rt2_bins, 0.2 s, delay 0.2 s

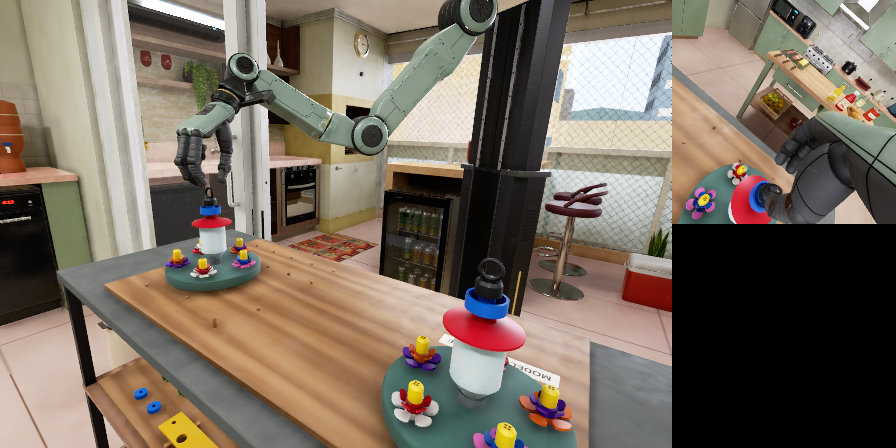R 740 38 244, 0 0 -100, 78 63 0, 40, tips 19 27 149, 31 86 150, 8 85 150, -13 48 80. Base. Camera 725 826 345, -33 -91 -26, -94 33 3

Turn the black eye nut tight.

0 128 128 125 128 129 127 169 128 129 128 128 128 128 128 127 128 128 128 128 128 128 128
